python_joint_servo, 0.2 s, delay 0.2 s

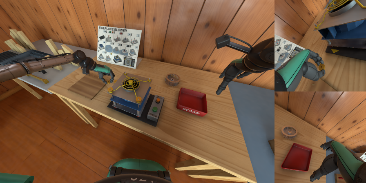R joints 82 81 -62 132 -120 96 -100, 441 -323 221, 0 0 -100, 82 -57 0, 96, tips 15 -12 123, 21 106 124, 4 106 125, -13 107 122, -28 104 102. L joints 95 52 -102 75 121 -48 -52, 595 240 64, 1 0 -100, -49 87 0, 19, tips 15 -30 124, 23 -63 125, 6 -64 125, -10 -43 56, -22 -42 50. Torso joints 239. Base. Head 4 41. Camera 140 6 488, 66 5 -75, 7 -100 -1
right.servo_j([1.436, 1.413, -1.089, 2.296, -2.101, 1.678, -1.749])
right.gripper.move(0.096)
right.move_thumb(0.015, -0.012, 0.123)
right.move_index(0.021, 0.106, 0.124)
right.move_middle(0.004, 0.106, 0.125)
right.move_ring(-0.013, 0.107, 0.122)
right.move_little(-0.028, 0.104, 0.102)
left.servo_j([1.649, 0.908, -1.782, 1.306, 2.117, -0.842, -0.913])
left.gripper.move(0.019)
left.move_thumb(0.015, -0.030, 0.124)
left.move_index(0.023, -0.063, 0.125)
left.move_middle(0.006, -0.064, 0.125)
left.move_ring(-0.010, -0.043, 0.056)
left.move_little(-0.022, -0.042, 0.050)
torso.move(0.239)
base.move(0.000, 0.000, 0.000)
head.move(0.070, 0.717)

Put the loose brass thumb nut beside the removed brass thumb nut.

left.servo_j([1.551, 0.877, -1.758, 1.252, 2.120, -0.786, -0.975])
left.gripper.move(0.004)
left.move_thumb(0.016, -0.041, 0.121)
left.move_index(0.022, -0.057, 0.123)
left.move_middle(0.006, -0.058, 0.123)
left.move_little(-0.022, -0.042, 0.051)
